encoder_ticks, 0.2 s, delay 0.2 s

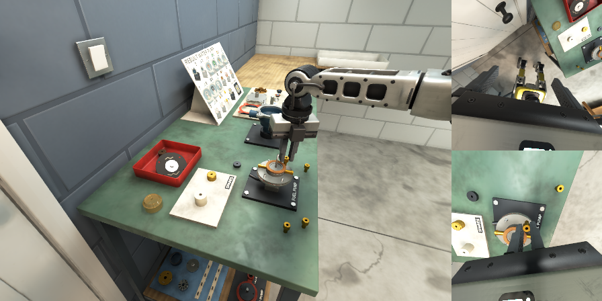R joints 100 63 -107 87 -85 83 46, 470 -388 102, 0 0 -100, -39 -92 0, 15. L joints 156 22 -124 77 -33 104 -136, 380 136 457, 0 0 -100, 0 -100 0, 110. Torso joints 431. Base. Head -25 36. Camera 119 -37 460, 73 -34 -59, -42 -91 0
3190,2769,831,3039,1082,2988,2570,15,3828,2296,635,2927,1678,3231,495,110,431,0,0,2048,1763,2457

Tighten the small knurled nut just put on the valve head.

3198,2768,824,3036,1087,2988,3199,10,3828,2293,636,2919,1679,3237,493,110,429,0,0,2048,1764,2457
